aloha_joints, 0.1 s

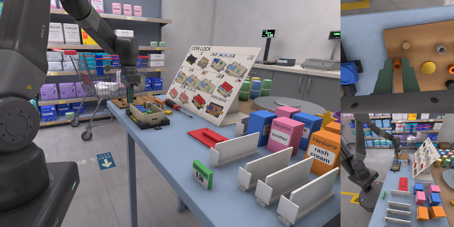R joints -65 34 88 0 58 45, 322 405 28, 0 0 -100, -35 94 0, 13. Torso joints 378. Base. Camera 370 -440 266, 14 93 -33, 99 -14 3
[-1.133, 0.586, 1.539, -0.002, 1.013, 0.778, 0.11, 0.378, 0.000, 0.000, 0.000]

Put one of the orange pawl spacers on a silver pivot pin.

[-1.112, 0.536, 1.528, -0.001, 1.075, 0.757, 0.00, 0.378, 0.000, 0.000, 0.000]
